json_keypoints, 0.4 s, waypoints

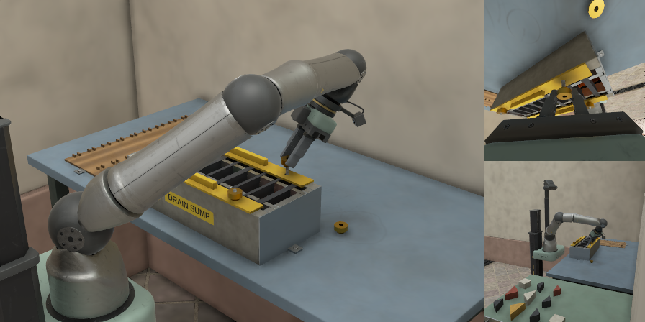R 500 -87 147, -47 27 -84, -50 -87 0, 28. Base. Camera -528 -1010 777, 63 65 -42, 72 -70 -2
{"arm": {"points": [556.4, -119.6, 247.5, 511.5, -65.9, 147.1, 487.5, -107.8, 147.0]}, "base": [0.0, 0.0, 0.000]}

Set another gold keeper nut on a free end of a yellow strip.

{"arm": {"points": [556.5, -117.2, 241.3, 509.0, -68.2, 140.7, 489.9, -101.5, 140.8]}, "base": [0.0, 0.2, 0.000]}
